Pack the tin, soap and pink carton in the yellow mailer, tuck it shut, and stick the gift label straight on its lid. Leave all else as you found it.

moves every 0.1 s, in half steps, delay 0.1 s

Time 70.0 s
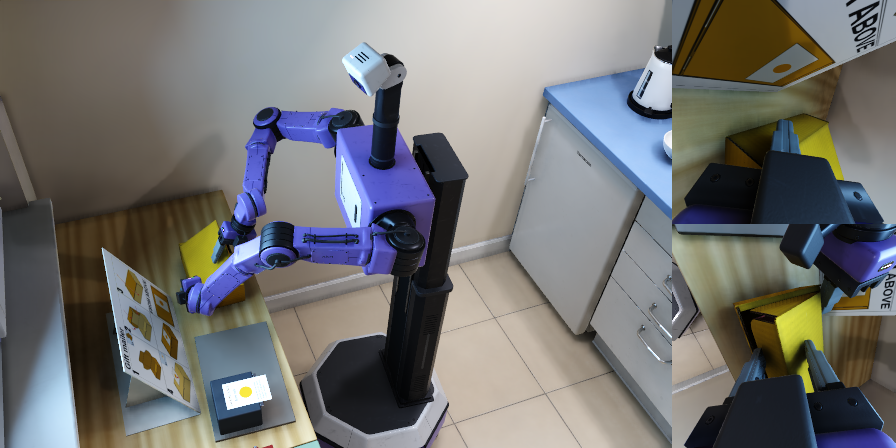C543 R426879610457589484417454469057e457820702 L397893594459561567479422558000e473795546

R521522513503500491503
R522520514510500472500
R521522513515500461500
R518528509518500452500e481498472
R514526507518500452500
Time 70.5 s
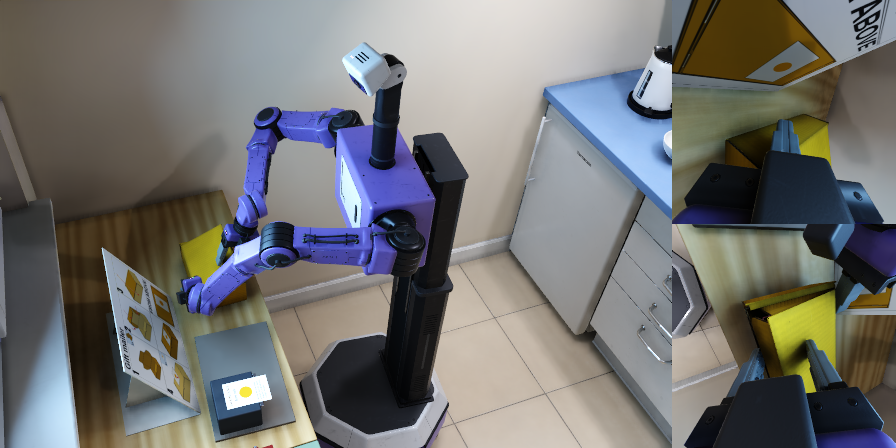C543 R429883612470595489412468466060e456820701 L398893594459561568478421558000e473795546

R509526503516500456500
R507522503513502465500
R504518499509500474500
R503516501506500484500
R502516499
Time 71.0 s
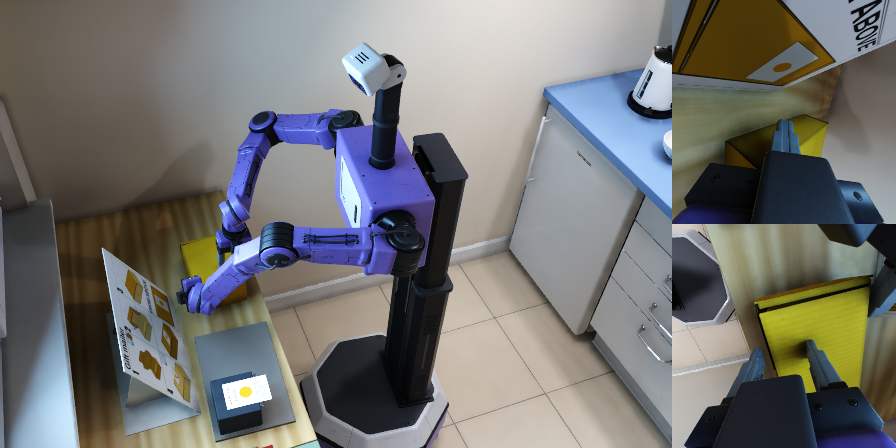C543 R431887613491600497407490465060e453820696 L397893594459561568478421558000e473795546

R502514499
hold
hold
R500506500
R500504500
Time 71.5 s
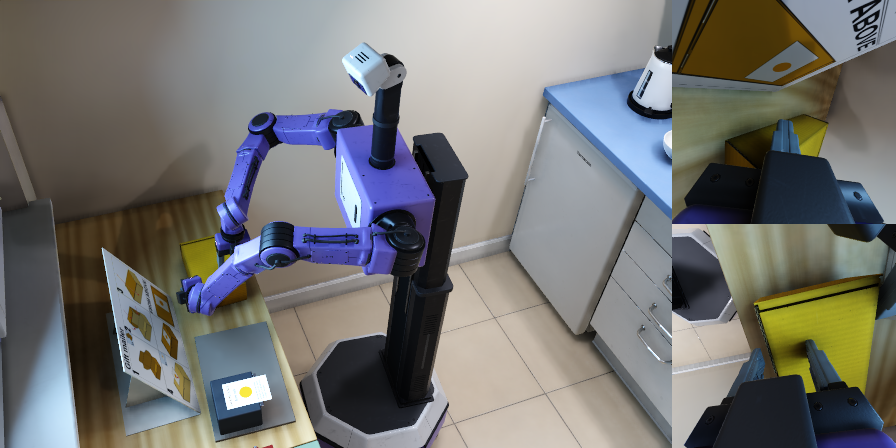C543 R431888613493600497407493465060e453820695 L397893594459561568478421558000e473795546

hold
hold
R495458503500500500497e498486504 L508468468
R483418511501500497483e495466511 L517436436
R451402528e496456519 L531410410500498500500
R421416548501500494485e499458520 L547406401503494501510
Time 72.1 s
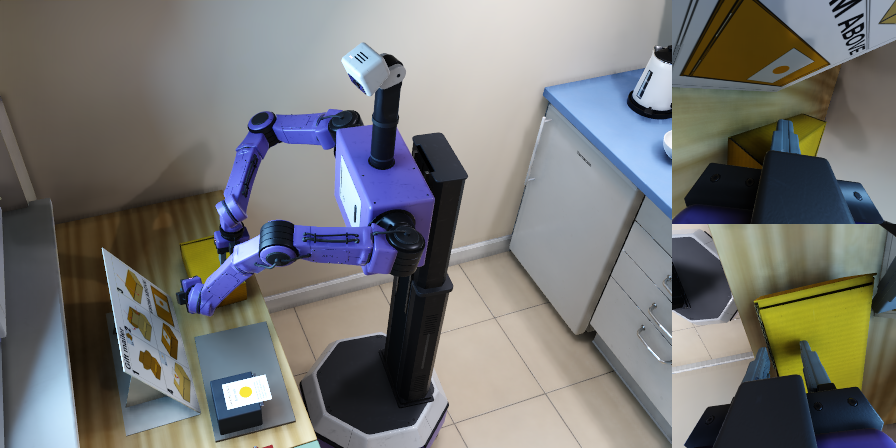C543 R430884613493600497407493465043e452819696 L398889591459561567478421558000e473790543

R396440564503500493500e502466521 L573422408506488501507
R381454574504500492485e499476510 L597440419509484503509
R375462576504500492500 L618458431512480504500
R382466571503500493500 L629466438513478506505
R413474553 L636472441516476506500
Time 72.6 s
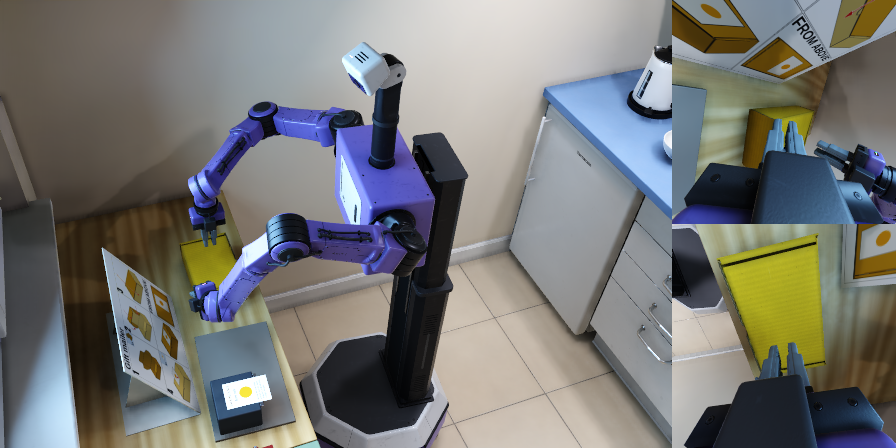C543 R409871626498600500406498465013e452811698 L414875572451557566475419552013e483769522

R452486532501500497500 L639474441516474506504
L637476443516474506500
L636476441514474507503
L634480435514472507500
L629484426517470508500
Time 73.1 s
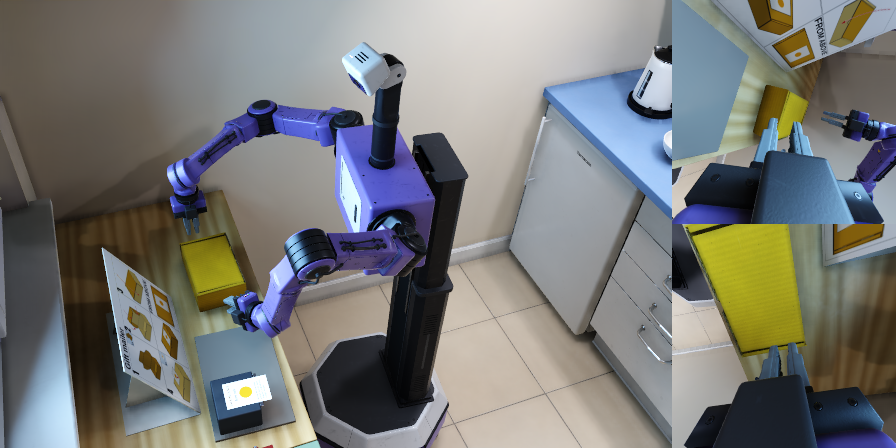C543 R400868631500600500407500465013e451810698 L441870560437549561471413539020e496764504

L620490413520466508500
L608498399521462510500
L594506385524458511500
L582514374525456512500
L572522366527454511500
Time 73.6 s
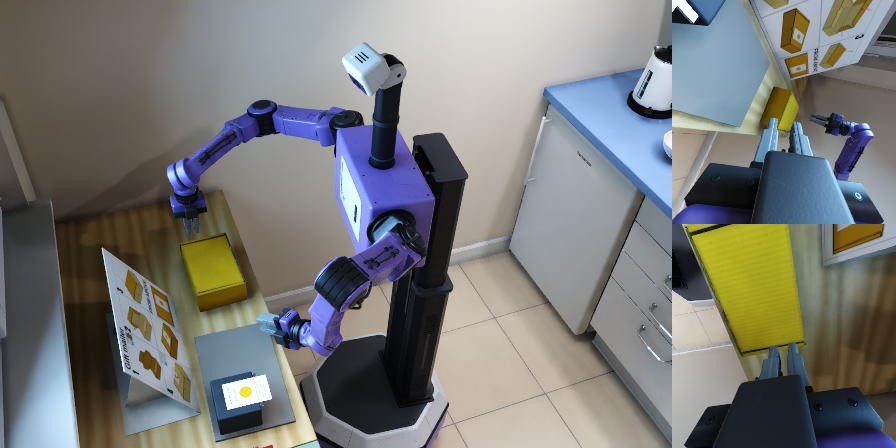C543 R400868631500600500406500465013e451810698 L462868541421537549469407520020e514770486

L567528362527454511504
L556536357526456509500
L545542362523460509500
L529536399514470507500
L516522441
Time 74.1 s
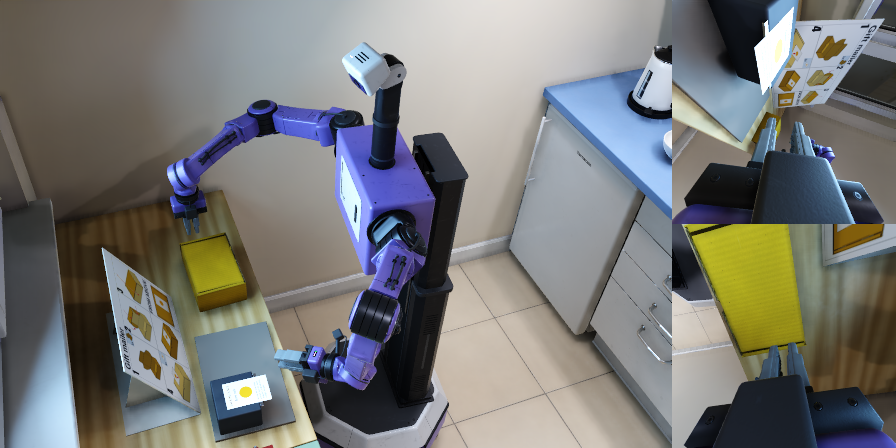C543 R400868631500600500406500465013e451810698 L473874515408524530474404496024e528781477

L508510476504492502500
hold
hold
hold
hold
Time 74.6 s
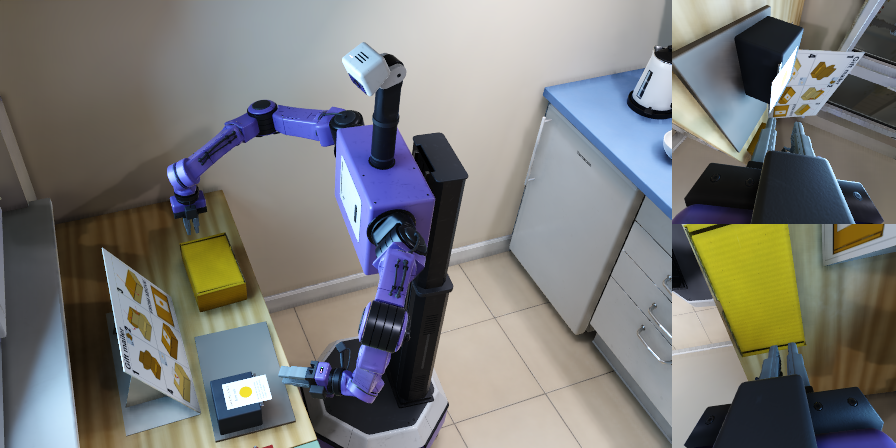C543 R400868631500600500406500465013e451810698 L474876510406522525475403492024e530782476

hold
hold
L494524499
L488548496
L477554491e524560486
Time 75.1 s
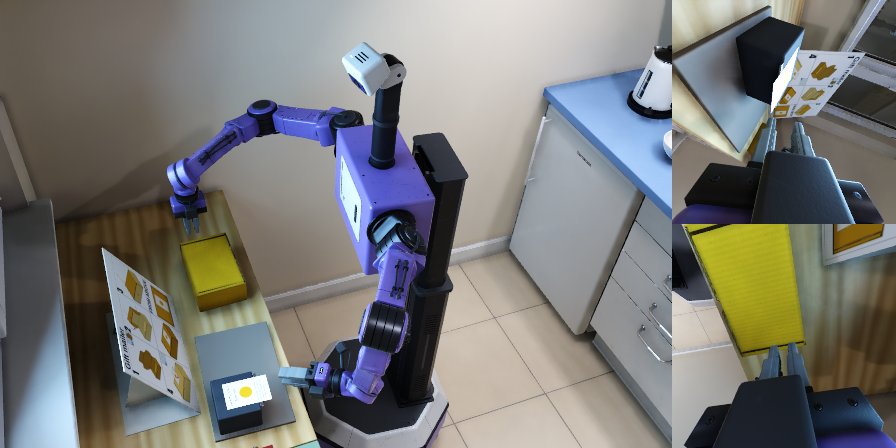C543 R400868631500600500406500465013e451810698 L473879510406522526475403492024e531786475

L468546488e513548491
L461528485
L457512486499500498496
L461500488
L466494492
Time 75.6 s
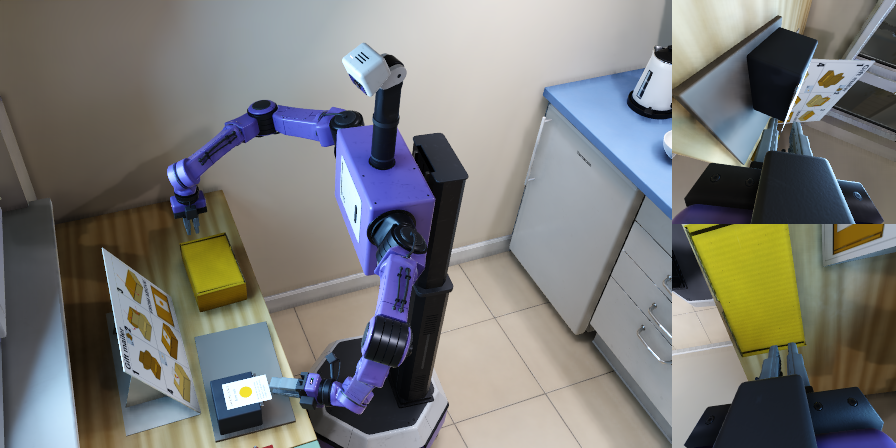C543 R400868631500600500406500465013e451810698 L466884508406522526475403492020e531792475

L478494493
hold
hold
L500500500500500500480
L500500500
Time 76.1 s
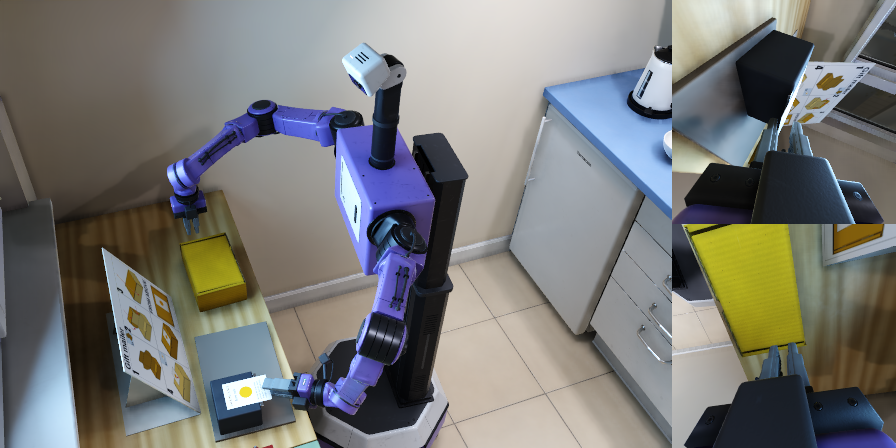C543 R400868631500600500406500465013e451810698 L464884507406522526475403492009e529791475

hold
hold
hold
hold
L501466502
L499428503
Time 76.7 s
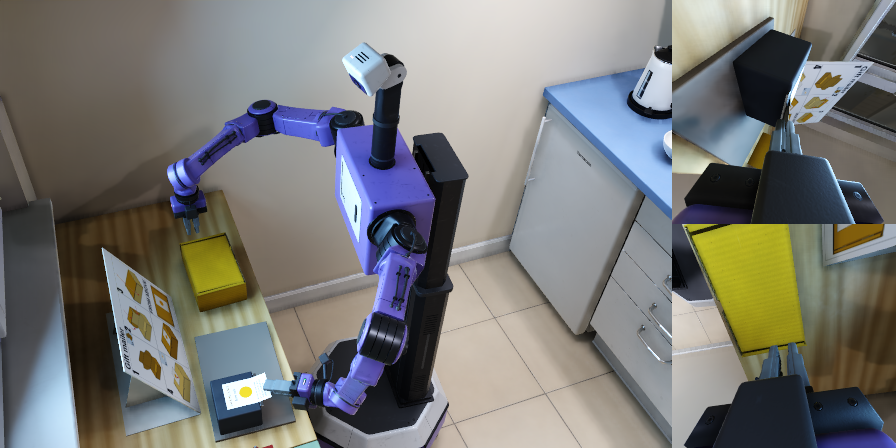C543 R400868631500600500406500465013e451810698 L463883507406521526476403493000e530790475

L496394512
L493388529
L480412564500498500500
L466446597500496500500
L455474624
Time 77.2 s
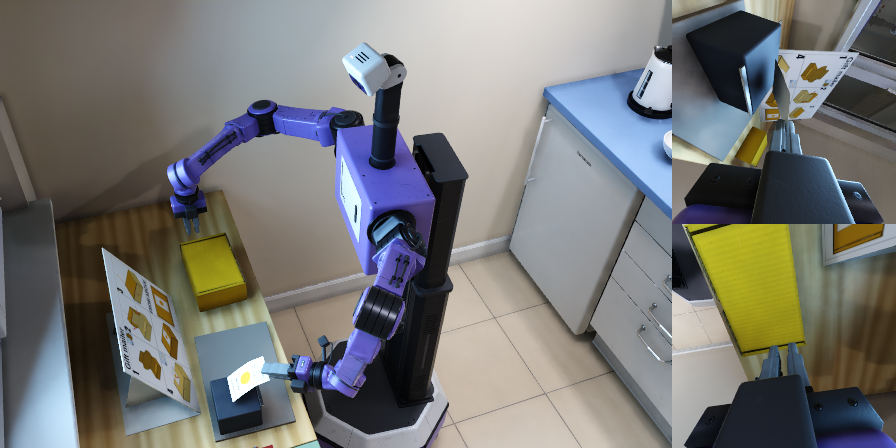C543 R400868631500600500406500465013e451810698 L461866512406523525475404492000e526773480

L454490636
L453496642500498500500
L452500645500498500500
L452500645500498500500
L453502646500498500500
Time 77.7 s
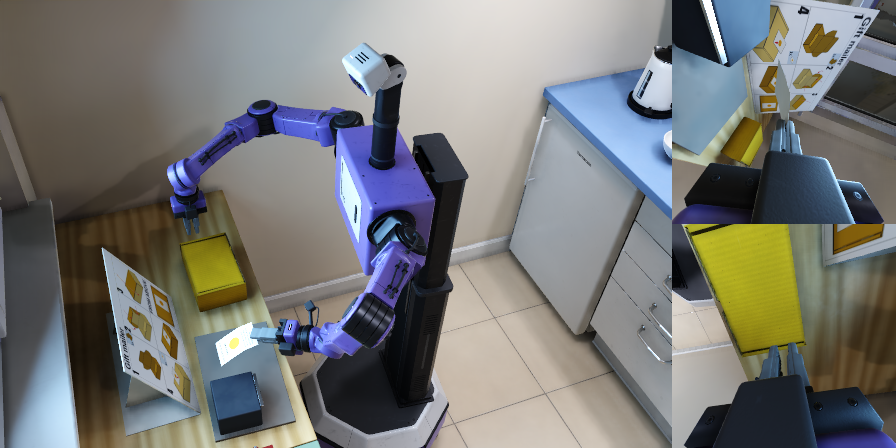C543 R400868631500600500406500465013e451810698 L452864538405522523476403492000e517785480

L451504647500498500500
L453506649500496500500
L453506649
L454508651502496499500
L453508649
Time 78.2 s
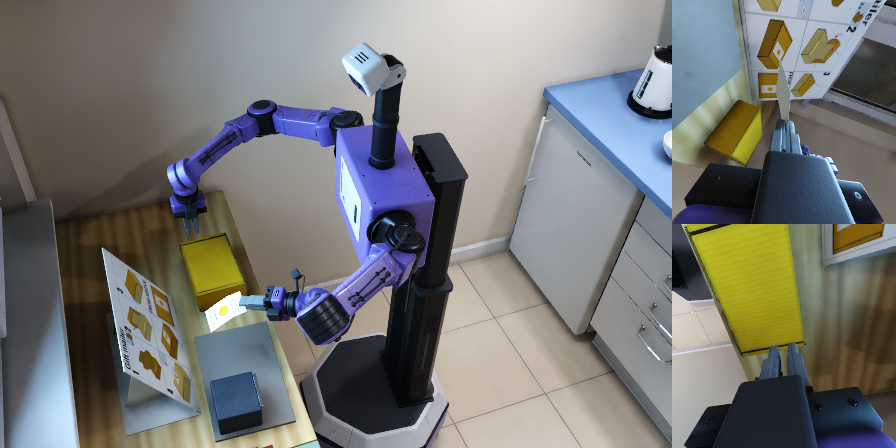C543 R400868631500600500406500465013e451810698 L443865563405522521476403492000e497795491

L453508649502498499500
L451508647502498499500
L453510646502498499500
L453510646500496500500
L453510646
